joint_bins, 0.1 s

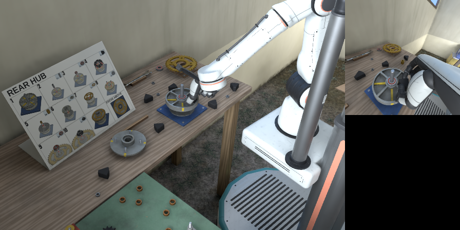R joints -65 -1 132 -72 80 140, 395 269 74, 39 16 -91, 46 -89 3, 10, tips 25 44 154, 25 88 156, 9 64 89, -14 61 79, -31 59 72. Torso joints 394. Base. Camera -482 1052 957, 61 -47 -64, -62 -78 -1

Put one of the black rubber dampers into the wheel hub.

128 128 128 128 128 128 23 128 127 128 128 129 128 128 128 128 128 128 128 128 128 128 128 128 128 128
